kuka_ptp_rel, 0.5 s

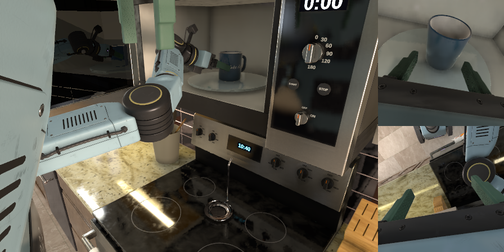R joints 159 -5 -112 58 -19 108 -119, 287 52 729, 0 0 -100, 0 100 0, 110. L joints 98 -17 75 74 -38 -65 125, 699 414 598, 93 10 -36, 11 -99 0, 85. Torso joints 545. Camera 147 -283 749, 48 78 -39, 85 -53 -2

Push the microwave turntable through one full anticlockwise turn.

R: PTP_REL {A1 0.18, A2 0.43, A3 0.04, A4 0.61, A5 0.02, A6 -0.19, A7 0.07}
L: PTP_REL {A1 1.73, A2 12.17, A3 -1.22, A4 -11.94, A5 -10.66, A6 -5.51, A7 6.96}
L: GRIP(8.5)
